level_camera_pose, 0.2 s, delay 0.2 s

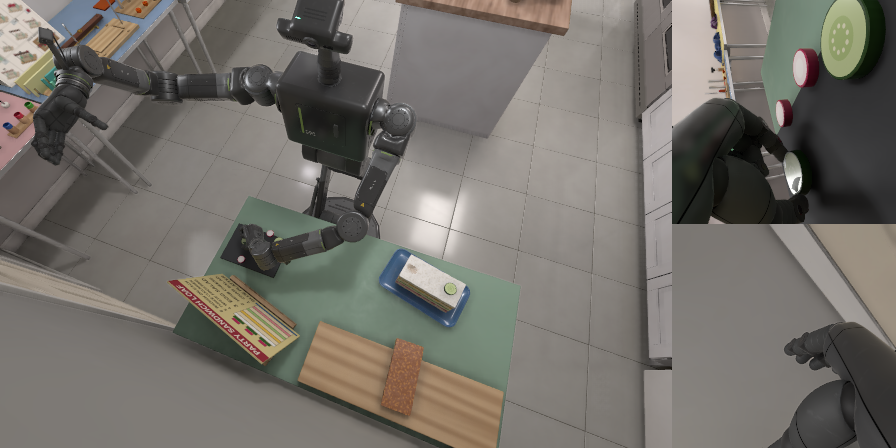R -563 520 444, 66 17 -73, -73 -5 -68, 96, tips 15 -12 123, 21 106 124, 4 106 125, -13 107 122, -28 104 102. L -370 1117 453, -71 71 6, -8 0 -100, 19, tips 15 -23 124, 15 -71 125, 7 -44 72, -10 -40 64, -21 -40 58. Base. Camera 1993, -2 91 42, 100 2 0
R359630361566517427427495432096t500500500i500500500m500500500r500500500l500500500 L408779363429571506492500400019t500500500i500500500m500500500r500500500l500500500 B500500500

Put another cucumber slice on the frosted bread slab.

R359630361566518427427495432096 L410761362429571504495500400004t501497500i500503500
